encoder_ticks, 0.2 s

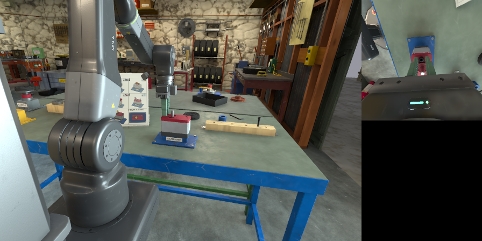R joints 2 21 102 0 57 89, 438 -79 128, 0 0 -100, 100 -1 0, 18. Torso joints 449. Base. Camera -264 -262 367, 92 15 -36, 17 -98 2
2070,2282,3214,2046,2695,3056,18,449,0,0,2048

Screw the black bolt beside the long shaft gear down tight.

2070,2280,3215,2046,2695,2737,18,449,0,0,2048
